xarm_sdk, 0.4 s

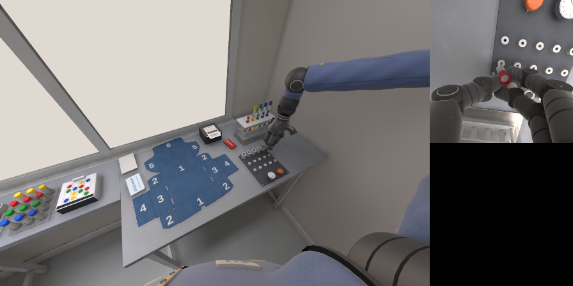R 649 -413 95, 1 1 -100, -40 92 0, 0, tips 0 -10 174, 15 16 178, -15 -1 173. Base. Camera 137 -20 668, 70 -10 -71, -14 -99 0
arm.set_servo_cartesian([648.6, -412.5, 95.3, 179.8, 0.5, -156.4])
arm.set_gripper_position(0)
arm.move_thumb(0.0, -10.1, 174.0)
arm.move_index(15.2, 16.2, 178.2)
arm.move_middle(-15.2, -0.9, 172.7)
base.move(0.0, 0.0, 0.0)

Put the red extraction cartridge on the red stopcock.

arm.set_servo_cartesian([696.0, -387.5, 165.9, 178.3, -0.2, -147.2])
arm.set_gripper_position(1)
arm.move_thumb(0.0, 14.9, 159.5)
arm.move_index(15.2, -12.5, 164.6)
arm.move_middle(-15.2, -13.0, 165.8)
